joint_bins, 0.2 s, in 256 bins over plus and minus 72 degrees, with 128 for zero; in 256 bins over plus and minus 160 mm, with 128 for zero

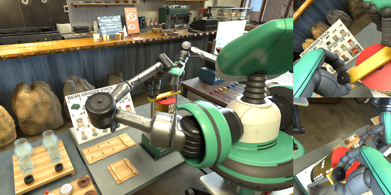R joints 103 19 -77 64 126 -95 -72, 503 -3 363, 0 2 -100, -57 82 2, 30, tips 15 25 124, 24 70 125, 6 70 125, -10 40 66, -22 39 59. L joints 105 56 -75 125 69 -95 73, 470 156 364, 1 -1 -100, -99 -14 -1, 28, tips 15 -25 124, 23 -67 125, 6 -68 126, -10 -40 66, -21 -39 59. Torso joints 235. Base. Camera -316 529 790, 82 -35 -45, -39 -92 1

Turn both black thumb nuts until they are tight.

128 138 128 143 124 144 152 74 128 129 128 128 128 128 128 128 128 128 128 128 128 128 128 124 136 132 128 135 144 99 60 129 124 127 128 130 128 128 129 127 128 128 127 128 128 127 128 128 128 128
